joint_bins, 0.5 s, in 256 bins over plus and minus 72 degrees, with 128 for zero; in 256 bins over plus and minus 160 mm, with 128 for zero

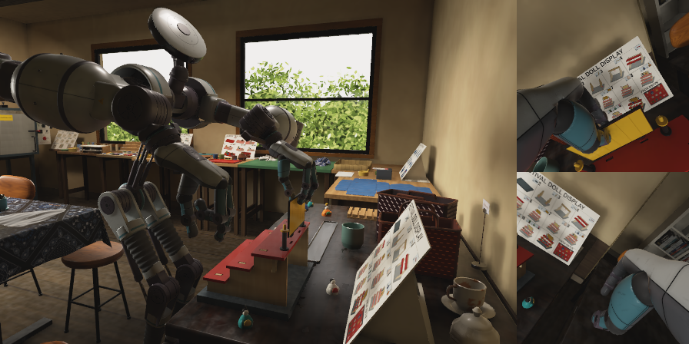R joints 83 97 -69 102 86 -42 9, 600 -660 291, 0 0 -100, 100 0 0, 19, tips 21 31 153, 22 86 155, 9 54 92. L joints 99 0 -84 93 33 -96 87, 688 -283 280, 8 0 -100, -100 -1 -8, 1, tips 21 -46 153, 30 -66 155, 6 -68 154. Torso joints 468. Base. Camera 901 -1201 496, -34 93 -15, 94 34 1

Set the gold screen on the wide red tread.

128 128 128 128 128 128 128 40 128 128 128 128 128 128 128 128 128 126 127 128 127 127 126 130 0 128 128 128 128 128 128 128 128 128 128 128 128 128
